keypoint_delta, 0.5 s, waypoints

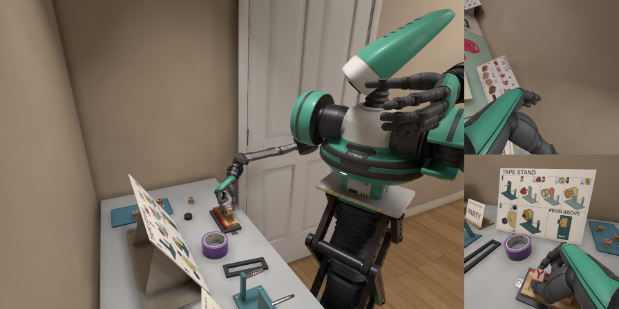R -20 636 976, 22 82 -53, -92 -1 -40, 9, tips 17 29 124, 16 63 125, 7 45 63, -10 43 56, -22 42 51. L 246 84 463, -98 9 20, 18 -18 97, 96, tips 15 12 123, 21 -106 124, 4 -106 125, -13 -107 122, -28 -104 102. Base. Camera 718, 0 38 93, 100 1 0

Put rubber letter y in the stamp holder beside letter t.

R505509492491499494508500502t502516495i502484495r500499500l500500500 L500501500500499500501500500 B500500500
